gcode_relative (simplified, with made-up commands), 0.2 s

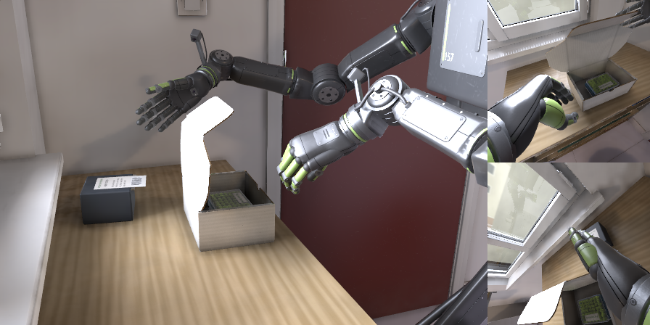R 665 -181 255, 3 98 -17, 91 -9 -40, 29, tips 55 104 74, 27 143 97, 4 153 102, -18 145 98, -40 122 85. L 429 72 159, 9 -49 -87, -99 -11 -4, 26, tips 15 -26 124, 20 -67 126, 4 -67 125, -12 -67 121, -28 -70 109. Base. Camera 614 893 458, -9 -95 -31, -100 9 -1

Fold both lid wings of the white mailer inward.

T1 G91 G1 X-1.5 Y-0.5 Z-18.7 A0.0 B0.0 C0.0 S29.6
T2 G91 G1 X-5.7 Y20.2 Z3.9 A-6.8 B0.1 C-1.3 S25.8
